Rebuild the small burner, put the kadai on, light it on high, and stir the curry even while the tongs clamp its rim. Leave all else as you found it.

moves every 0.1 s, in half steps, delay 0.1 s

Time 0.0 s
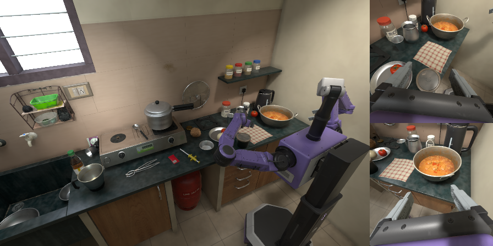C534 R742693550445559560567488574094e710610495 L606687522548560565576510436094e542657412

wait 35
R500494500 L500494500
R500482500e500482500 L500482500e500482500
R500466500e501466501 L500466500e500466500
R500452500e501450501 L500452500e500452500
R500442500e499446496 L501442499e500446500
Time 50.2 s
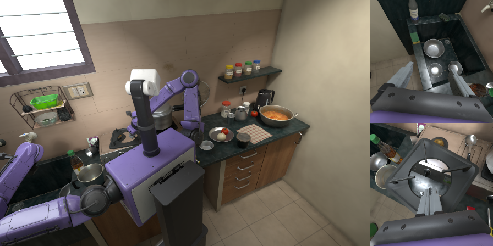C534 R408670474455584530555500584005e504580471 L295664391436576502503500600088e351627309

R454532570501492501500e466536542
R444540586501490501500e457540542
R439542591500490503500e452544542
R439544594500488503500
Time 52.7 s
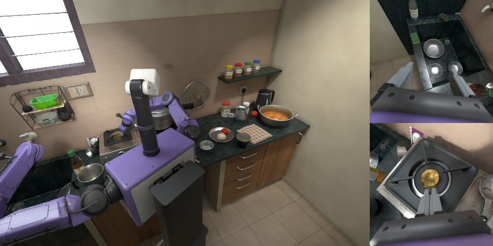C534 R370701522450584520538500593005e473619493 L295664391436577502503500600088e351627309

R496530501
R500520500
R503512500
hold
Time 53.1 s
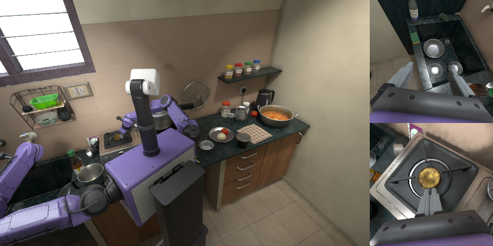C534 R369707522450584521538500593005e470624493 L295664391436577502503500600088e351627309

hold
R501498499499500499500
hold
hold
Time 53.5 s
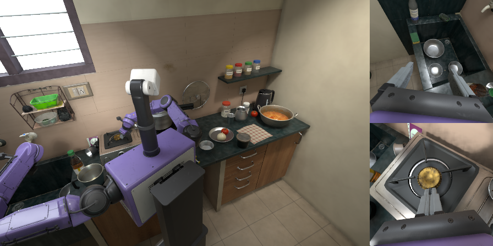C534 R369707522449584521538500593005e470624493 L295664391436577502503500600088e351627309

hold
R500502500499500499521
hold
hold
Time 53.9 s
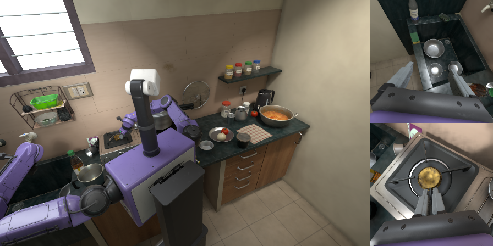C534 R369707522449584521538500593025e470624493 L295664391436577502503500600088e351627309

R501500499
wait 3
R500498500
R503494500
R506480497
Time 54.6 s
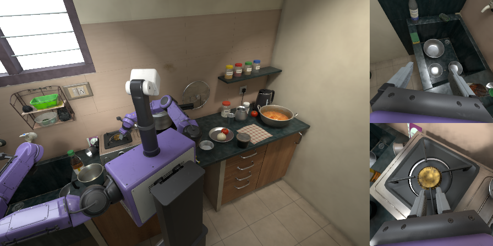C534 R369707522450584520538500593026e470625493 L295664391436577502503500600088e351627309

R511464494
R517446492
R521438490e528454497
R518444493
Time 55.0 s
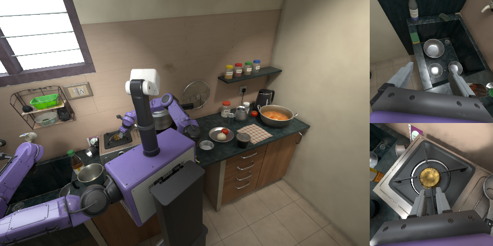C534 R371702521449584520538500593026e473621493 L295664391436577502503500600088e351627309

R514460494
R509478497
hold
hold
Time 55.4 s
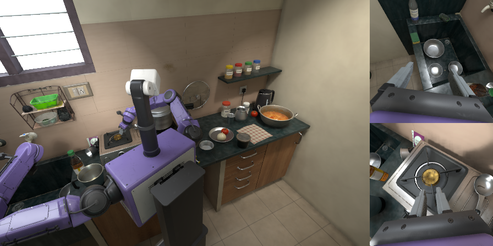C534 R373694520449584520538500593026e477615493 L295664391436576502503500600088e351627309

hold
hold
R500500500 B498500498
B491500491
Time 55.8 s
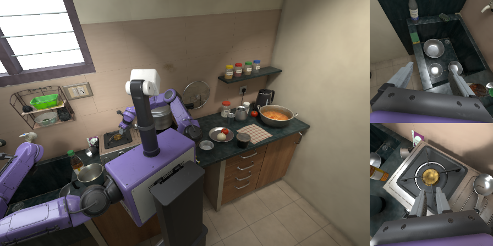C534 R374694520450584520538500593026e477615493 L295664391436577502503500600088e351627309

B482500481
B471501470
R509494497 L509494497 B462501460
R510494499 B453502452
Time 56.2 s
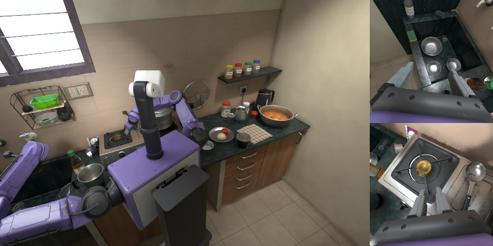C534 R388694520451584523543500590026e487615487 L302665395436577506509500600088e353627309

L506496500 B446503445
B440504438
R503498497 B435504434
B431504431
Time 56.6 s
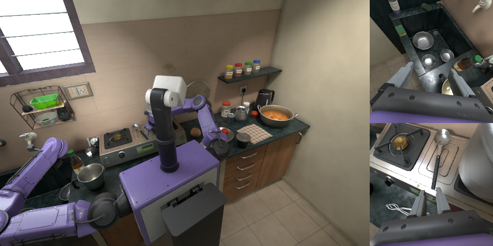C534 R428694514455584531557500582026e518615467 L323664406438577516526500597088e358626312

B428505429
L500498497 B427505427
B428505428
B430505431
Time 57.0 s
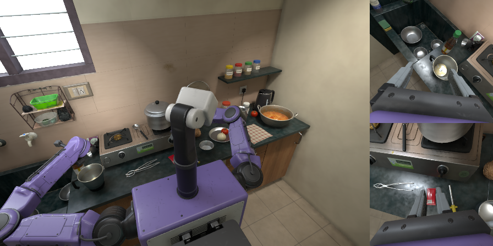C534 R477694495463584540573501568026e555615432 L351664411442576529545500589088e366626313

B434504434
L497502500 B438504439
B444503445
L497502500 B452503452
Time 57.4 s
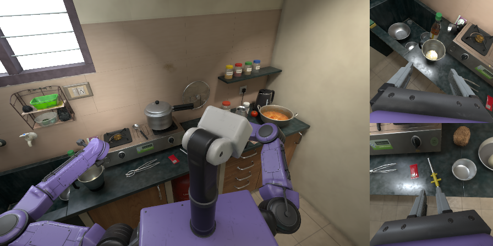C534 R517694471471584546585500553026e581615392 L377664412449576539561500579088e373626313

R497502503 B461502461
L496504504 B469502470
R496504507 B479501481
B489501491
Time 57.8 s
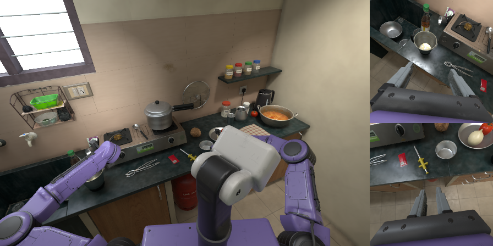C534 R537694453476584549590500543026e594615365 L392664410454576545570500572088e377626312

R494502506 L496502501
hold
hold
R501500499
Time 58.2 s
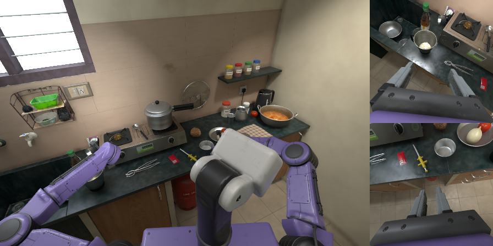C534 R537694452476584549590500543026e594615362 L392664409454577545570500571088e378627310

hold
hold
hold
hold
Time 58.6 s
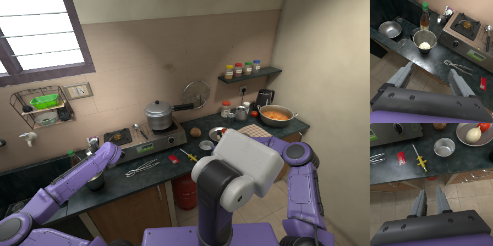C534 R538694451476584549590500543026e595615361 L392664409454576545570500571088e378627311

B501500500
B504500496
B511500489
B519500480
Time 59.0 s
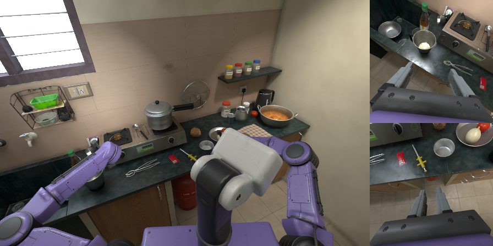C534 R538694452477584549591500542026e595615362 L393664410454576545570500571088e378627312

R503504506 B526499471
L504504510 B533499461
B541498455
R504502501 B547497449
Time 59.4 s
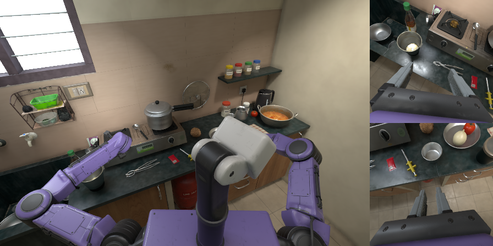C534 R554694463482584551594500534026e603615368 L406664435459576549577500564088e382627338

L503500503 B553497443
R504502501 B558496440
L503500503 B563496436
B567495431
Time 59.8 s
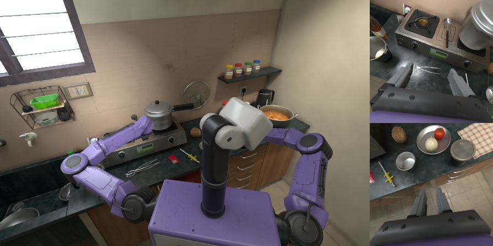C534 R581694475489584553598500520026e613615373 L430664468466577555585500552088e390627370

B571494429
B573494427
L506498500 B575494428
B576494428
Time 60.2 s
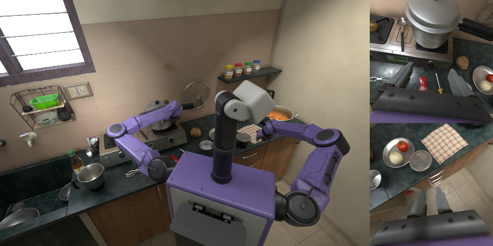C534 R623694485500584554600500499026e632615378 L473664510478577560594500534088e414626422

B576494427
B575494428
B574494429
B571494431
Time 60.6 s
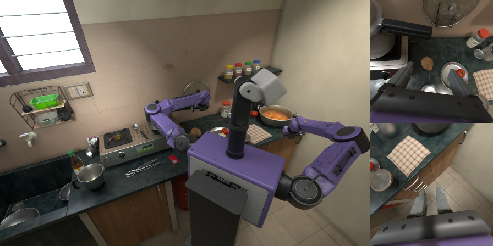C534 R667694487512584553597500478026e654615381 L527664544492577564599500513088e450626470

B568495435
B564495440
L497498497 B560496444
B555496447
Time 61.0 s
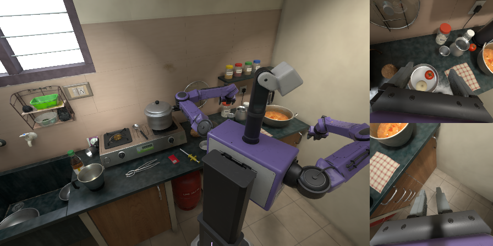C534 R707694481522584550591500459026e673615379 L580664563504577564600500493088e491626507

L497498497 B550497454
B543497460
B536498467
R496496499 L494496497 B529498474
